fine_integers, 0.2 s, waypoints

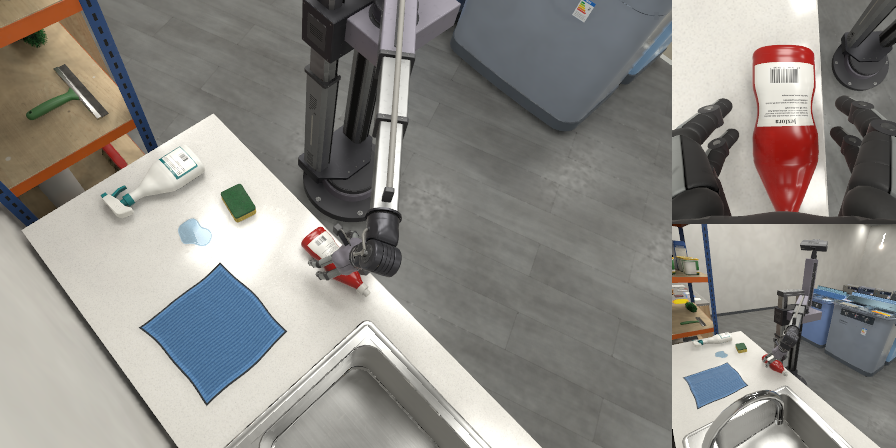R 507 -673 50, -53 0 -85, 0 100 0, 104, tips 18 -60 147, 18 60 147, -18 60 147, -18 -60 147. Camera 828 -1080 1235, -29 36 -89, 68 73 8
50735,-67283,5008,-21,-25846,-46,10419,1842,-6014,14669,1842,6006,14675,-1842,6005,14675,-1842,-6003,14676

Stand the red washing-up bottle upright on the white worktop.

50770,-67322,2416,-18,-25689,-41,10462,1842,-6029,14665,1842,6024,14701,-1842,6023,14702,-1842,-6021,14702
